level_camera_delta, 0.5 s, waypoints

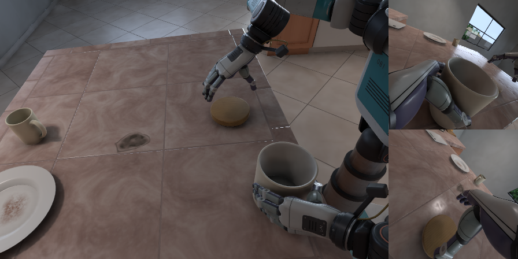R 68 472 595, 0 100 0, -95 0 -30, 93, tips 16 -23 116, 21 116 111, 4 118 115, -12 119 112, -29 112 91. L 158 513 309, -5 46 89, 100 0 5, 93, tips 15 17 119, 21 -111 115, 4 -110 121, -13 -106 119, -28 -99 99. Camera 588, -6 72 70, 100 8 0

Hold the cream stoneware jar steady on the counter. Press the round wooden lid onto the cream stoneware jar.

R504558528500500500500t499486489i500514488m500514488r500514488l496512485 L500500501500500500500t498488502i499513504m500505501r500505501l500500500
